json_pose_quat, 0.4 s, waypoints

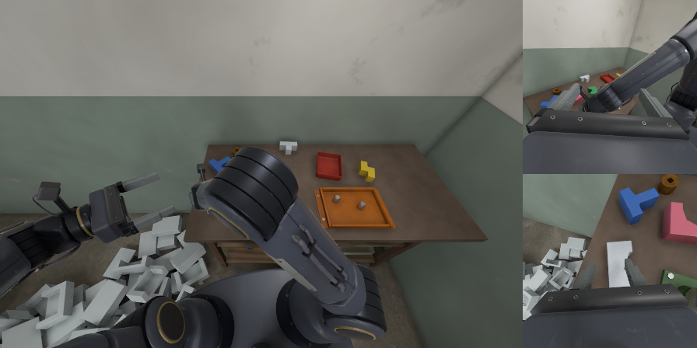R 476 125 91, 59 15 -80, 24 -97 0, 54. L 317 176 347, 45 -88 -13, -88 -46 10, 110. Camera 47 -11 700, 63 -11 -77, -17 -99 0
{"right": {"position": [0.476, 0.125, 0.091], "rotation": [0.039, -0.941, -0.113, -0.317], "gripper": 0.054}, "left": {"position": [0.317, 0.176, 0.347], "rotation": [0.375, 0.658, -0.359, 0.545], "gripper": 0.110}}

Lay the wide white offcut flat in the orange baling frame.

{"right": {"position": [0.486, 0.118, 0.037], "rotation": [0.040, -0.941, -0.109, -0.317]}, "left": {"position": [0.317, 0.177, 0.347], "rotation": [0.374, 0.658, -0.360, 0.545]}}
